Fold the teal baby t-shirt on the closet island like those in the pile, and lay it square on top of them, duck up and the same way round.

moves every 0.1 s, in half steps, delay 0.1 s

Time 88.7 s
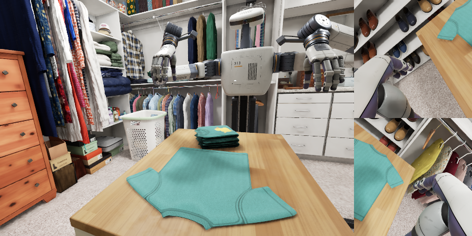C512 R490495411500600500465500406096t515488623i521606624m504606625r487607622l472604602e470488500 L609509379500600500535500594096t515512623i521394624m504394625r487393622l472396602e698484410

hold
B500500496
B500500484
B500500468
B500500452
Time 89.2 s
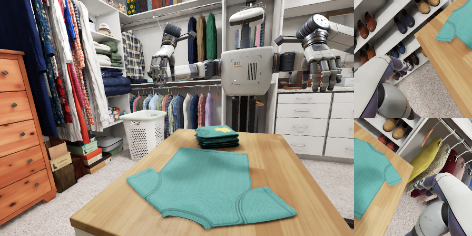C512 R487495414500600500462500407096t515488623i521606624m504606625r487607622l472604602e469488503 L606509379500600500538500593096t515512623i521394624m504394625r487393622l472396602e696484408

B500500439
B500500431
B500500426
B500500425
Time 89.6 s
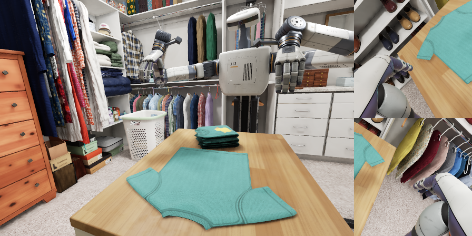C512 R470495438500600500447500415096t515488623i521606624m504606625r487607622l472604602e468488525 L580509382500600500553500585096t515512623i521394624m504394625r487393622l472396602e677484396

B500500429
B500500437
B500500447
B500500461
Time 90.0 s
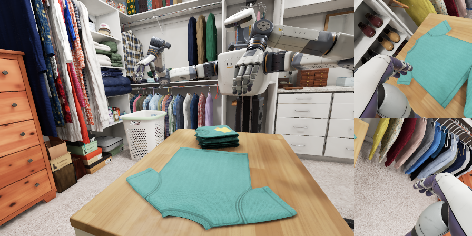C512 R457495467500600500431500427096t515488623i521606624m504606625r487607622l472604602e472488554 L554509391500600500569500573096t515512623i521394624m504394625r487393622l472396602e650484385

B500500478
hold
hold
hold
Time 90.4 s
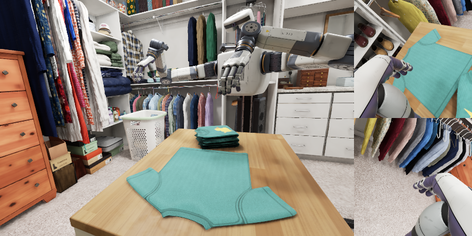C512 R454495476500600500427500431096t515488623i521606624m504606625r487607622l472604602e475488564 L547509394500600500573500569096t515512623i521394624m504394625r487393622l472396602e640484382

hold
hold
hold
R500508500e500508500 L500508500e500508500
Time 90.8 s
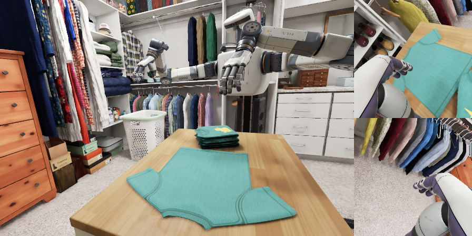C512 R454495475500600500427500431096t515488623i521606624m504606625r487607622l472604602e475488564 L547509394500600500573500569096t515512623i521394624m504394625r487393622l472396602e640484382

R501522499e500524500 L500524500e500522500
R500542500e501540501 L500542500e500540500
R500552500e501544504 L500552500e503546500
R500552500e501544504 L500550500e503546500
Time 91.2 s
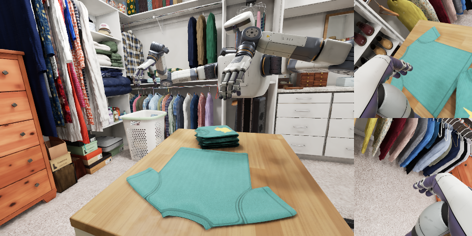C512 R454501475500600500427500431096t515488623i521606624m504606625r487607622l472604602e475492564 L547514394500600500573500569096t515512623i521394624m504394625r487393622l472396602e640488382

R500546500e500542503 L500544500e500542500
R500542500e500544500 L500542500e500544500
R499540501e500542500 L500542500e500542500
R500540500e500542500 L500540500e500540500
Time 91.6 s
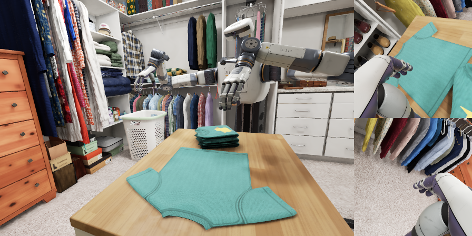C512 R454510475500600500427500431096t515488623i521606624m504606625r487607622l472604602e475501565 L547524394500600500573500569096t515512623i521394624m504394625r487393622l472396602e641497382

R500532500e499538496 L499532499e499536499
R500520500e499528496 L500520500e499528499
L500506500
hold
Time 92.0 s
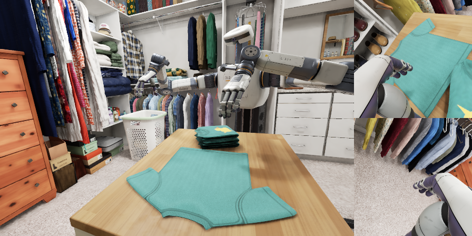C512 R454515475500600500427500431096t515488623i521606624m504606625r487607622l472604602e475508564 L547529394500600500573500569096t515512623i521394624m504394625r487393622l472396602e640504382

hold
hold
hold
L499504487500504500500t500491501i500509501m500509500r500510500l500507504
L501508475499506499500t500489501i500512501m500512500r500512500l500509505
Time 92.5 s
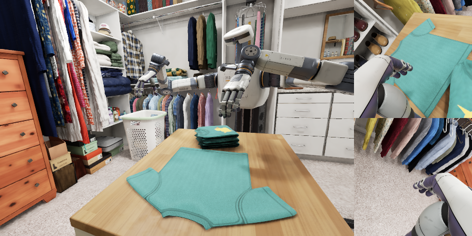C512 R454515475500600500427500431096t515488623i521606624m504606625r487607622l472604602e475508564 L547529394500600500573500569096t515512623i521395624m504394625r487393622l472396602e641505382

L501510460499510499500t500487501i500514501m500512500r500512500l501509504
L501512458497510500500t500488500i500511500m500512500r500512500l501510504
L499512452497512500500t500488500i500511500m500512500r500512500l500508503
L499512449497514500500t500488500i500511500m500512500r500512500l500515502
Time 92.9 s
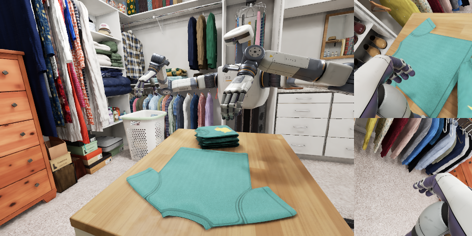C512 R454515475500600500427500431096t515488623i521606624m504606625r487607622l472604602e475508564 L547531387501600499577500564070t515496624i521412626m504410625r488410622l473408608e644506383

L499514443499514499500t500488500i500511500m500512500r500512500l500513500
L502516441497514500500t500489500i500511500m500512500r500511500l500510499
L500516439497516500500t500492500i500505500m500505500r500505500l500502499
L500516436497516500500t500498500i500504500m500505500r500504500l500503500
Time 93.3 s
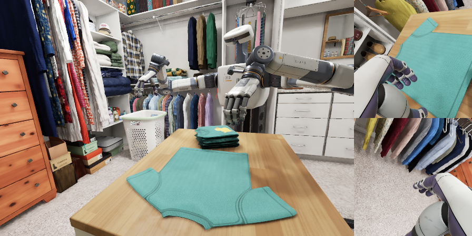C512 R454515475500600500427500431096t515488623i521606624m504606625r487607622l472604602e475508564 L547533377501600498582500557045t515484624i521424626m504423625r488423622l473423609e647507383

L499516435497516500500t500498500m500502500
L498516433497518500500t500494499i500506499m500503499
L499516432497518500500t500498500i500501500m500501500
L499518432496518498500
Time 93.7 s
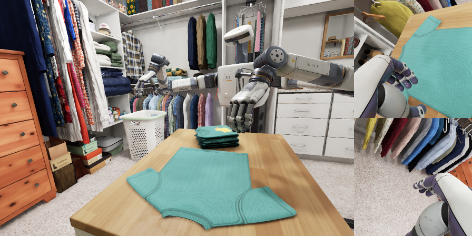C512 R454515475500600500427500431096t515488623i521606624m504606625r487607622l472604602e475508564 L547536364501600496588501547036t515479624i521428626m504428625r488427622l472425609e648508383

L499518432496516498500
L499518432497518500500
L499516432497518500500
L501518434497516500500
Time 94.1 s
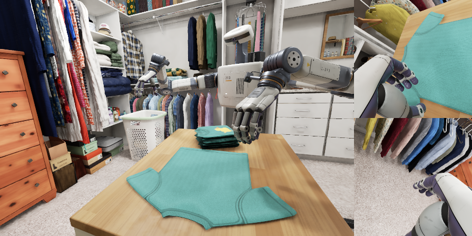C512 R454515475500600500427500431096t515488623i521606624m504606625r487607622l472604602e475508564 L547540351502600494593501536035t515478624i521428626m504428625r488427622l472425609e646509383

L499516438496516498500
L500516439496514498500e473500498
L499514443497514500500e470498498
L500512445497514500500e468496498
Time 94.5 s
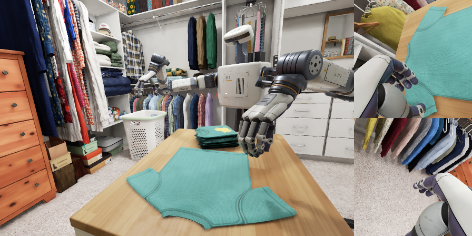C512 R454515475500600500427500431096t515488623i521606624m504606625r487607622l472604602e475508564 L547543338502600492597500526035t515478624i521428626m504428625r488427622l472425609e641510383

L500512450497514500500
L500512453496512498500
L500512459499510499500
L498508466499508499500
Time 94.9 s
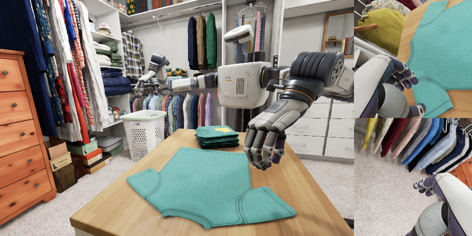C512 R454515475500600500427500431096t515488623i521606624m504606625r487607622l472604602e475508564 L547546328501600490599500517035t515478624i521428626m504428625r488427622l472425609e635510383

L501504480
hold
L501500499
hold
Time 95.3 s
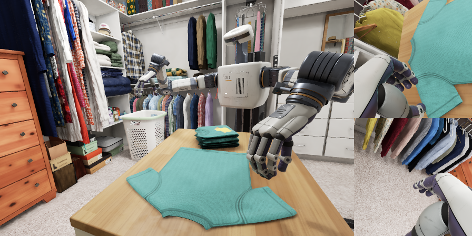C512 R454515475500600500427500431096t515488623i521606624m504606625r487607622l472604602e475508564 L547547324502599490599500513035t515478624i521428626m504428625r488427622l472425609e630510383

hold
hold
R504502496499498499500
R510506488499496496500
R520512478497492491500
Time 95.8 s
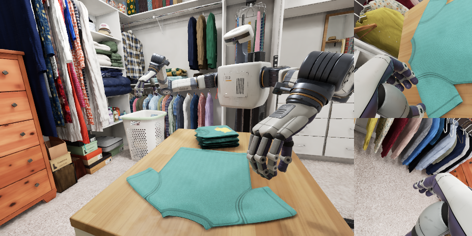C512 R455515475501600500428500431096t515488623i521606624m504606625r487607622l472604602e475508564 L547547324502599490599500513035t515478624i521428626m504428625r488427622l472425609e630510383

R528516468496488487500e498500486
R538518461495486483500e498500486
R548520455492484480500e498500483
R560522447491480476500e498502480
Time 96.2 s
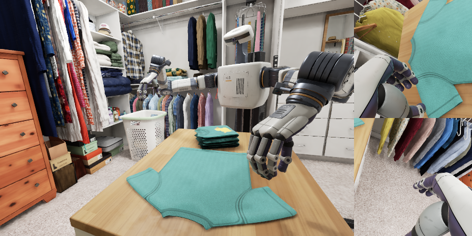C512 R463519467512599497435505424096t515488623i521606624m504606625r487607622l472604602e475509561 L547547324502599490599500513035t515478624i521428626m504428625r488427622l472425609e630510383

R568526441490478471500e498504477
R578524437490478466500e497502470
R591522436490478460500e497506465
R600518434489478456500e498508463
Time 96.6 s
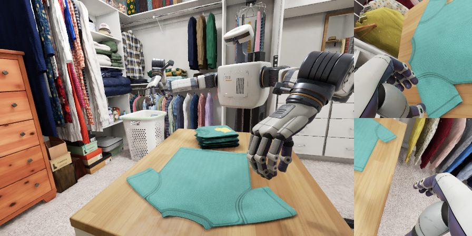C512 R476523457531595494447512416096t515488623i521606624m504606625r487607622l472604602e474509557 L547547324502599490599500513035t515478624i521428626m504428625r488427622l472425609e630510383

R605512434489478453500e498502460
R614508434489480447500e500504459
R615500435489484445500e500502456
R618494435490488437500e503508453
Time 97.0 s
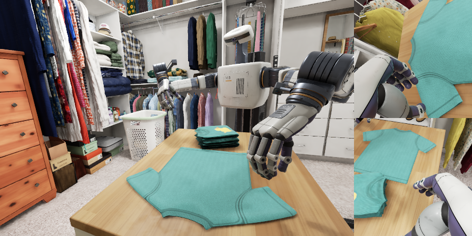C512 R498525444560580495465520408096t515488623i521606624m504606625r487607622l472604602e474510549 L547547324502599490599500513035t515478624i521428626m504428625r488427622l472425609e630510383

R614486437493492435500e504506449
R609480435496496429500e506506448
R602476434501500428500e507504446
R590474429505506427500e510504441
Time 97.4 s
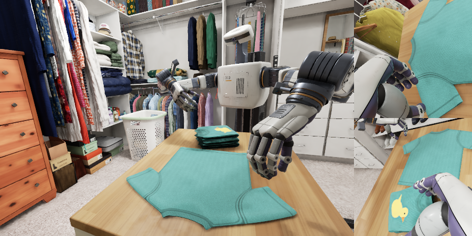C512 R524520430591540496483530406096t515488623i521606624m504606625r487607622l472604602e475511536 L547547324502599490599500513035t515478624i521428626m504428625r488427622l472425609e630510383

R577474424511514427500e512502442
R563478421516520427500e513502447
R549482415521526426500e516500441
R534484408526530426500e519502441
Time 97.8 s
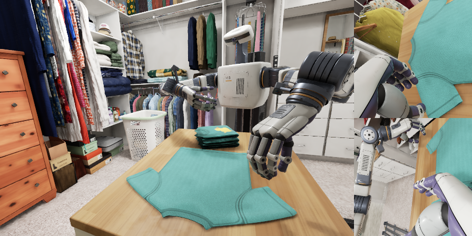C512 R536514417599500489490543410096t515488623i521606624m504606625r487607622l472604602e477511527 L547547324502599490599500513035t515478624i521428626m504428625r488427622l472425609e630510383

R520488402533534425500e522500438
R507488400539536422500e523498440
R496486399543536421500e526498440
R487482399546536415500e529502443
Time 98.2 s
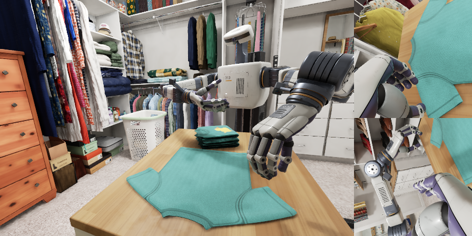C512 R539510397583457463500565424096t515488623i521606624m504606625r487607622l472604602e481511515 L547547324502599490599500513035t515478624i521428626m504428625r488427622l472425609e630510383

R483478403549536409500e530500444
R481478410551532402500e533504444
R483478417553528395500e534502446
R488480423553524390500
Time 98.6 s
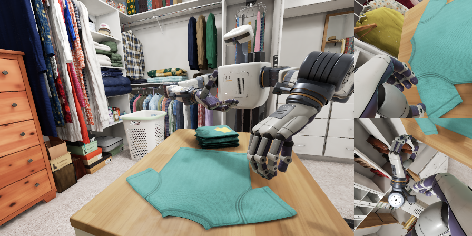C512 R533504375530437428537577448096t515488623i521606624m504606625r487607622l472604602e489511502 L547547324502599490599500513035t515478624i521428626m504428625r488427622l472425609e630510383

R499486432554520386500
R513494444554514386500e538500453
R528504454556510384500
R543514464557506388500
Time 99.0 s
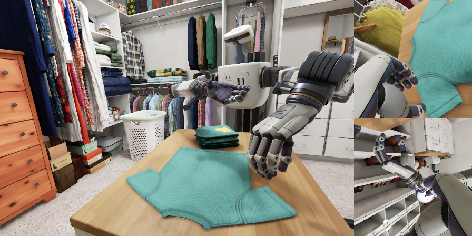C512 R533504363485460409578552464096t515488623i521606624m504606625r487607622l472604602e494511494 L547547324502599490599500513035t515478624i521428626m504428625r488427622l472425609e630510383

R559518475560502391500e541504459
R570522484561500396500e541502462
R579526494564498404500e539498466
R582530502566496413500e538490467
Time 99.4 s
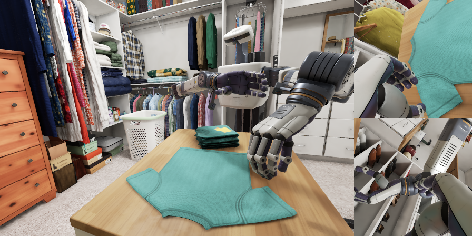C512 R544510359474516405596498474096t515488623i521606624m504606625r487607622l472604602e502512486 L547547324502599490599500513035t515478624i521428626m504428625r488427622l472425609e630510383

R579536514570494426500e535484470
R569542526574494438500e530480474
R553548535573496455500e526478478
R527550540569496474500e520476484
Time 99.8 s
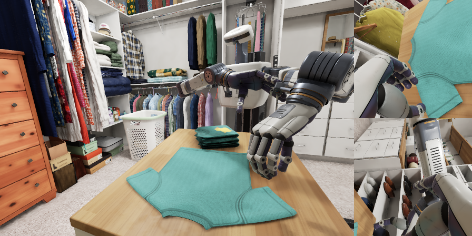C512 R559519363497566425588467467096t515488623i521606624m504606625r487607622l472604602e509509480 L547547324502599490599500513035t515478624i521428626m504428625r488427622l472425609e630510383

R504550543560498488500e513476488
R487546542552498497500e507472493
R476540542548498504500e507474496
R469532540542498507500e507474493
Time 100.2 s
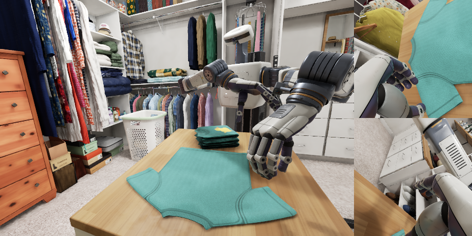C512 R560530372504590456587475457096t515488623i521606624m504606625r487607622l472604602e512505478 L547547324502599490599500513035t515478624i521428626m504428625r488427622l472425609e630510383

R469526537535500508500e504474496 Le500498500
R466520534531500509500e501476501
R468516530527500508500e504478496
R472510526522500506500
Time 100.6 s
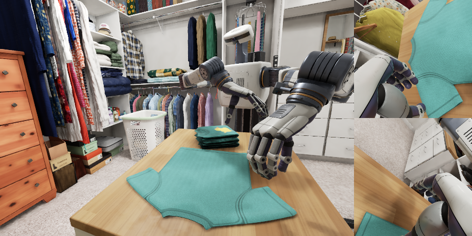C512 R554535380499598479588491453096t515488623i521606624m504606625r487607622l472604602e513500477 L547547324502599490599500513035t515478624i521428626m504428625r488427622l472425609e630510383

R478508521517500506500
R483506516513500505500
R488504511508500503500
hold
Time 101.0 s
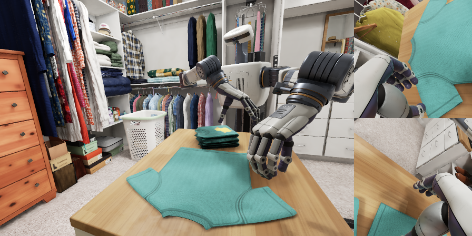C512 R549536385496599490588499452096t515488623i521606624m504606625r487607622l472604602e513497477 L547547324502599490599500513035t515478624i521428626m504428625r488427622l472425609e630510383

R499500501
R500500500501500501500
hold
hold
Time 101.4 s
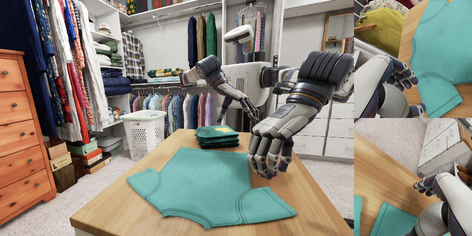C512 R549536385495599491588500452096t515488623i521606624m504606625r487607622l472604602e513497477 L547547324502599490599500513035t515478624i521428626m504428625r488427622l472425609e630510383

R501504499t500504501i500496501m500495500r500495500l500497502 L500502500
R503508497t500512501i500488501m500488500r500488500l500491505 L500506500
R506514497t500511501i500487501m500488500r500488500 L500508500
R507514496t500513500i500488500m500488500r500488500l501491504 L500510500
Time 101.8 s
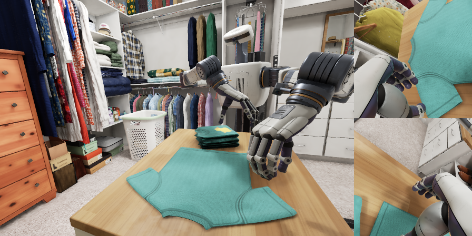C512 R550538385495599491588500452083t515498624i521595626m504596625r488596622l472597606e514498477 L547548324502599490599500513035t515478624i521428626m504428625r488427622l472425609e630510383

R507516496t500512500i500489500m500488500r500488500l501490503 L500510500
R506516495t500512500i500489500m500488500r500488500l500491502 L500512500
R506520495t500513500i500489500m500488500r500488500l500486501 L500512500
R507520493t500512500i500489500m500488500r500488500l500487500 L500514500
